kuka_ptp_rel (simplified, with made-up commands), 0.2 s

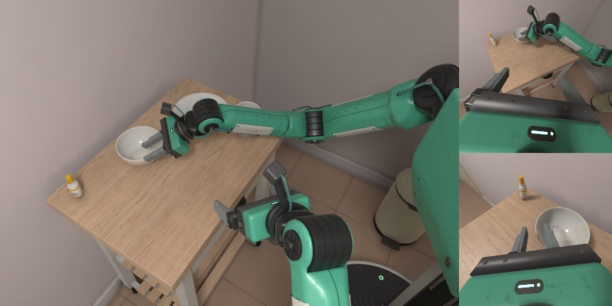R joints 33 29 -18 93 -153 60 2, 781 -310 981, 83 12 -54, 23 -96 15, 34. L joints 64 28 -48 125 -116 75 13, 520 -24 1178, 39 -71 -58, -91 -40 -13, 110. Torso joints 673. Camera 561 339 1743, -1 -64 -77, -100 1 0

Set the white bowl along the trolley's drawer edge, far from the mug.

R: PTP_REL {A1 0.14, A2 -0.51, A3 -0.34, A4 -1.78, A5 -0.19, A6 -1.44, A7 -0.51}
L: PTP_REL {A1 0.00, A2 -0.02, A3 -0.01, A4 -0.06, A5 0.01, A6 -0.01, A7 -0.04}
